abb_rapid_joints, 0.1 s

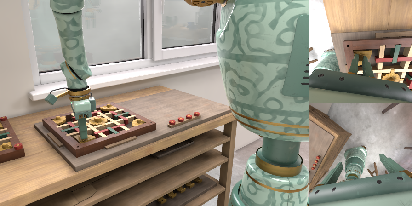R joints 98 47 -93 130 -122 108 -131, 346 -167 304, 0 0 -100, 0 -100 0, 110. L joints 71 114 -130 102 96 -33 -72, 67 596 67, 0 0 -100, 91 41 0, 13. Torso joints 406. Base. Camera -698 349 438, 94 2 -33, 2 -100 -1
T_ROB_R: MoveAbsJ [97.8,46.6,-92.6,129.6,-122.3,107.5,-131.4], vmax, fine, tool0;
T_ROB_R: g_MoveTo 110.0;
T_ROB_L: MoveAbsJ [70.8,113.6,-129.9,101.9,95.9,-32.5,-71.8], vmax, fine, tool0;
T_ROB_L: g_MoveTo 13.1;
Set_torso [405.5];
Set_base [0.0,0.0,0.0];

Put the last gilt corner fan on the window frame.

T_ROB_L: MoveAbsJ [71.0,113.3,-130.7,101.4,96.0,-31.7,-72.3], vmax, fine, tool0;
T_ROB_L: g_MoveTo 0.0;
Set_base [0.1,0.0,0.0];
